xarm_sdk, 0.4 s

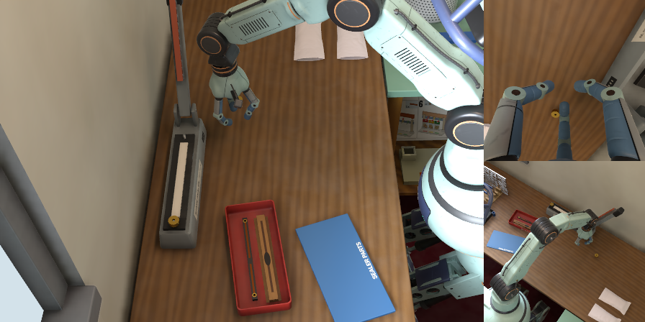R 498 -123 84, -9 3 -100, 98 -15 -9, 38, tips 0 -27 147, 23 13 146, -24 14 147. Base. Camera 287 1017 1317, 12 -62 -77, -99 -9 -8
arm.set_servo_cartesian([498.1, -123.4, 84.1, -174.6, -0.8, 81.5])
arm.set_gripper_position(225)
arm.move_thumb(0.0, -26.9, 146.7)
arm.move_index(22.9, 13.1, 146.3)
arm.move_middle(-23.6, 13.7, 147.0)
base.move(0.0, 0.0, 0.0)

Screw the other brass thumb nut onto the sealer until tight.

arm.set_servo_cartesian([495.5, -215.7, 63.0, -173.8, -3.5, 104.8])
arm.move_thumb(0.0, -26.8, 146.7)
arm.move_index(22.9, 13.2, 146.3)
arm.move_middle(-23.5, 13.7, 147.0)
